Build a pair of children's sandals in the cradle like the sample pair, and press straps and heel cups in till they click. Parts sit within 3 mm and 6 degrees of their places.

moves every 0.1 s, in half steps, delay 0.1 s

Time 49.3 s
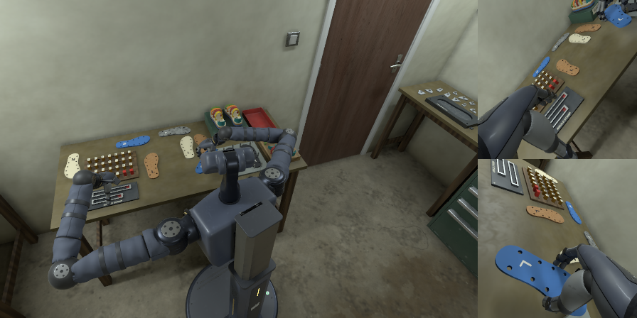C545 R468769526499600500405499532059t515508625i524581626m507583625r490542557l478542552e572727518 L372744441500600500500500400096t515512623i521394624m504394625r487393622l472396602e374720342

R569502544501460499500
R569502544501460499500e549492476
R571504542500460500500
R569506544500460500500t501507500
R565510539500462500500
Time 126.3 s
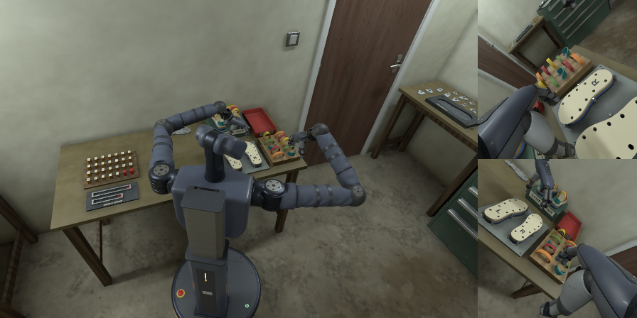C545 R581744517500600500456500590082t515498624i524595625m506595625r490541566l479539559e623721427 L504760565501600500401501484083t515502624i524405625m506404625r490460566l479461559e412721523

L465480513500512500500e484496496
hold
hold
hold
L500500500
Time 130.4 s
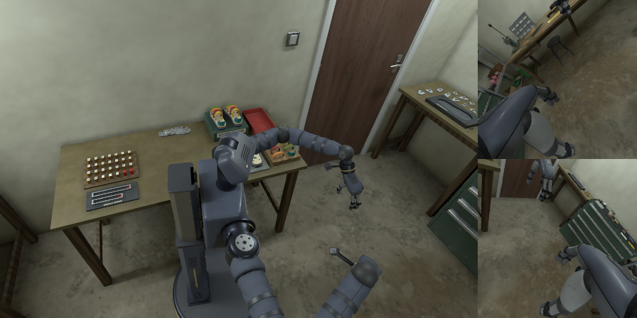C545 R614744356501600500571500571082t515498624i524595625m506595625r490541566l479539559e544721288 L634757449501600499457501590083t515502624i524405625m506404625r490460566l479461559e566720520

B548500500
B555500500
B560500500
B565500500
R501502501 B568500500
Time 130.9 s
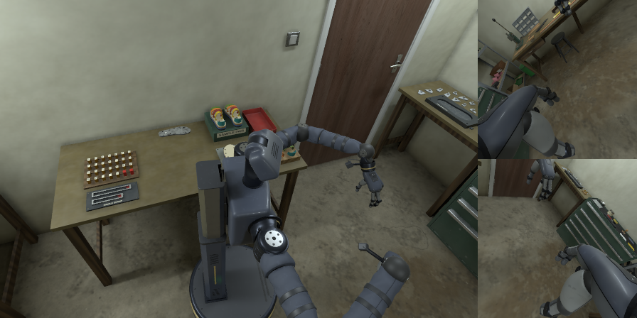C545 R642744361500600500571500571082t515498624i524595625m506595625r490541566l479539559e573721293 L662757454501600499457501590083t515502624i524405625m506404625r490460566l479461559e595720525

B569500500
B568500500
B566500500
B562500500
B556500500
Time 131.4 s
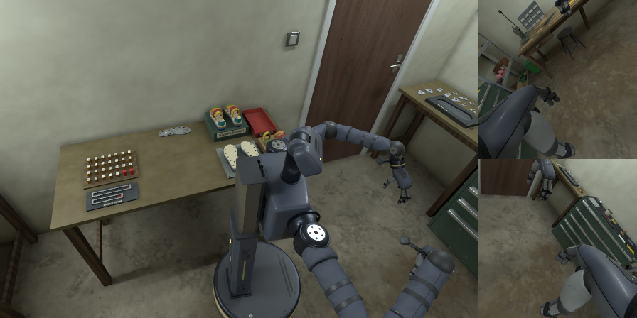C545 R678744367500600500571500571082t515498624i524595625m506595625r490541566l479539559e609721299 L698757461501600499457501591083t515502624i524405625m506404625r490460566l479461559e630720531

B548500500
B539500500
B530500500
B520500500
B510500500
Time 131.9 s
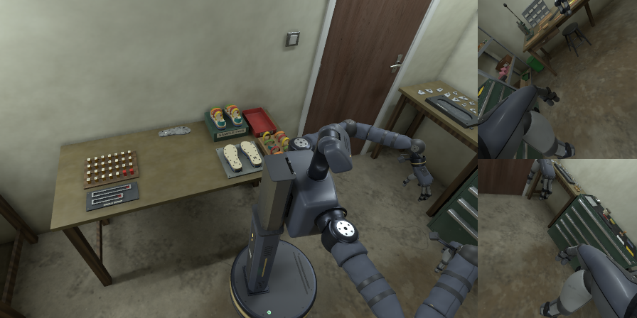C545 R699745371500600500571500571082t515498624i524595625m506595625r490541566l479539559e628721303 L720758465500600499457501591083t515502624i524405625m506404625r490460566l479461559e649720535

B502500503
B499500509
B499500516
B500500524
L501502504 B500500532
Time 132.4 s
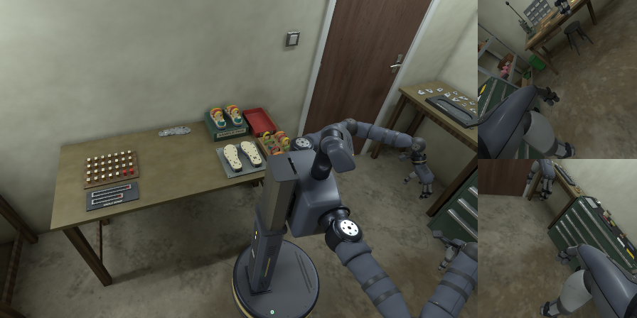C545 R702744375500600500568500573082t515498624i524595625m506595625r490541566l479539559e633721305 L719757469501600499455501589083t515502624i524405625m506404625r490460566l479461559e645720538

R503500503 B500500539
B500500545
B500500550
R499500501 L500500503 B500500556
B500500562
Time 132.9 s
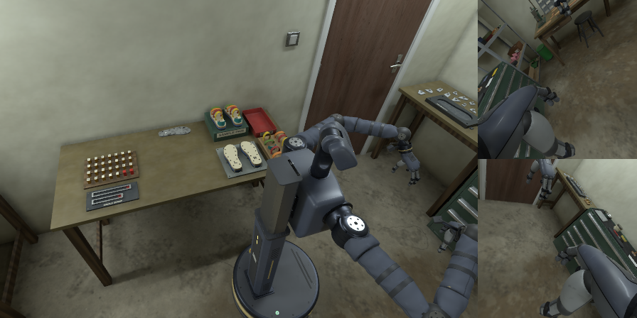C545 R710744397500600500556500583082t515498624i524595625m506595625r490541566l479539559e655721318 L711757493501600499441501581083t515502624i524405625m506404625r490460566l479461559e626720549

B500500567
R500498503 B500500572
B500500575
B500500579
L499500501 B500500581
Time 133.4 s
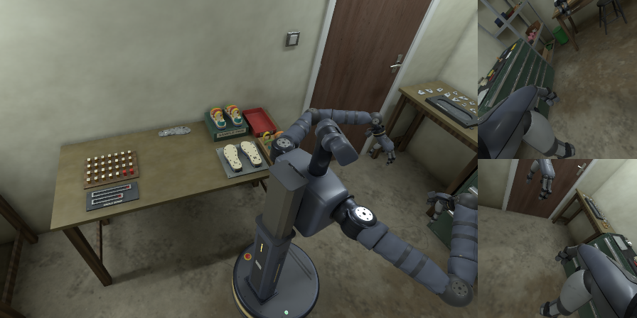C545 R714744434500600500532500595082t515498624i524595625m506595625r490541566l479539559e683721344 L691757527501600499422501563083t515502624i524405625m506404625r490460566l479461559e593720559

B500500584
B500500585
B500500586
B500500586
B500500585
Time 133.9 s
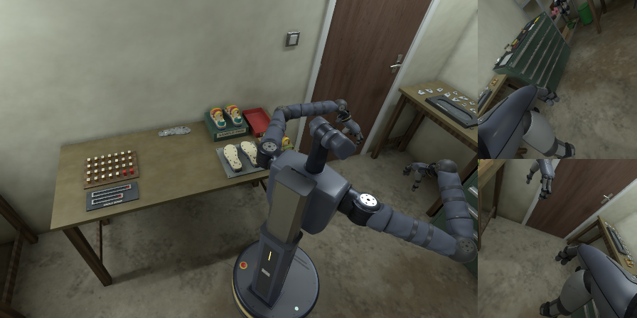C545 R707744478500600500502500600082t515498624i524595625m506595625r490541566l479539559e705721383 L656757559501600500407501536083t515502624i524405625m506404625r490460566l479461559e552720559

B500500584
B500500582
B500500580
R499500499 B500500577
B500500573
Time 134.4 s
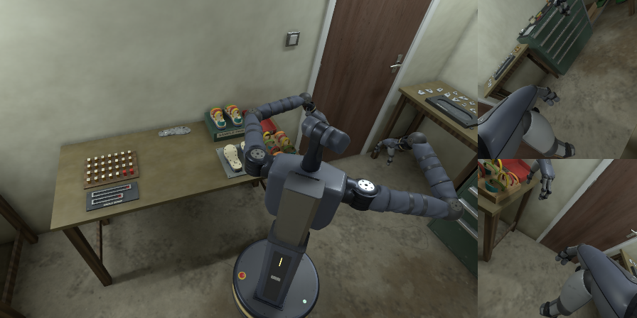C545 R687744516500600500471500596082t515498624i524595625m506595625r490541566l479539559e713721424 L614757578501600500400501506083t515502624i524405625m506404625r490460566l479461559e515720548

B500500569
B500500564
L501500499 B500500558
B500500552
R501500499 B500500547
